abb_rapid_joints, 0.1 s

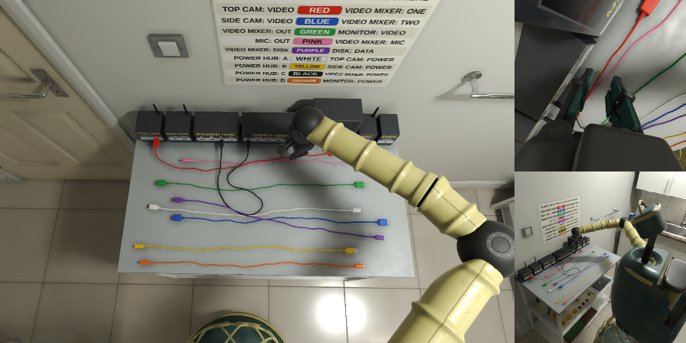R joints 103 48 69 98 -86 -72 120, 806 -254 89, 12 4 -99, -94 -32 -13, 33. Torso joints 611. Base. Camera 371 -115 1119, 33 -1 -94, -4 -100 0
MoveAbsJ [103.2,48.2,69.4,98.3,-86.4,-72.0,120.0], vmax, fine, tool0;
g_MoveTo 33.0;
Set_torso [611.4];
Set_base [0.0,0.0,0.0];

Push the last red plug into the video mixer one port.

MoveAbsJ [103.6,52.8,68.8,98.0,-87.6,-72.4,123.0], vmax, fine, tool0;
Set_base [0.1,0.0,0.0];
